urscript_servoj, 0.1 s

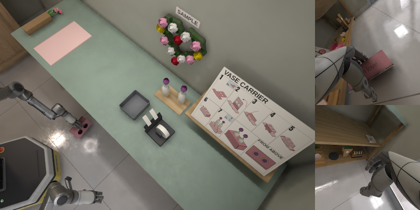R joints 34 55 -25 113 34 -93 61, 658 -388 613, -1 0 -100, 93 -38 0, 55, tips 13 15 134, 25 87 135, 7 87 135, -11 87 131. L joints 24 46 -84 72 45 0 4, 469 297 112, 0 0 -100, -63 78 0, 104, tips 9 10 133, 25 -112 135, 7 -113 135, -11 -113 131. Torso joints 360. Base. Camera 1006 -508 1930, 12 38 -91, 95 -30 0
servoj([0.5931, 0.9545, -0.4438, 1.9679, 0.6018, -1.6290, 1.0687]) # right
rq_move(120) # right
set_thumb([0.013, 0.015, 0.134]) # right
set_index([0.025, 0.087, 0.135]) # right
set_middle([0.007, 0.087, 0.135]) # right
set_ring([-0.011, 0.087, 0.131]) # right
servoj([0.4223, 0.7948, -1.4703, 1.2559, 0.7866, -0.0086, 0.0612]) # left
rq_move(0) # left
set_thumb([0.009, 0.010, 0.133]) # left
set_index([0.025, -0.112, 0.135]) # left
set_middle([0.007, -0.113, 0.135]) # left
set_ring([-0.011, -0.113, 0.131]) # left
set_torso([0.360])
set_base([0.000, 0.000, 0.0000])

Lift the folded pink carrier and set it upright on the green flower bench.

set_thumb([0.013, 0.016, 0.134]) # right
set_index([0.025, 0.086, 0.135]) # right
set_middle([0.007, 0.086, 0.135]) # right
set_ring([-0.011, 0.088, 0.131]) # right
servoj([0.4033, 0.8348, -1.4726, 1.2859, 0.7822, 0.0109, 0.0596]) # left
set_base([0.000, 0.000, 0.0001])
